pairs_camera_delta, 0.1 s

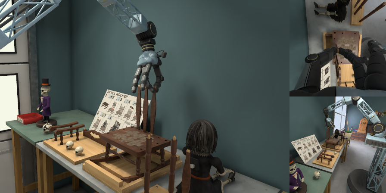R 42 -40 1253, 13 98 -11, -73 2 -68, 0, tips 0 -13 174, 30 99 175, 0 9 177, -30 98 175. Camera 589, 4 -98 -21

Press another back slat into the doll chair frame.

position x=+0 y=+2 z=+0 thumb thumb_x=+0 thumb_y=+29 thumb_z=-17 index index_x=+0 index_y=+0 index_z=+0 middle middle_x=+0 middle_y=-43 middle_z=-30 ring ring_x=+0 ring_y=+0 ring_z=+0
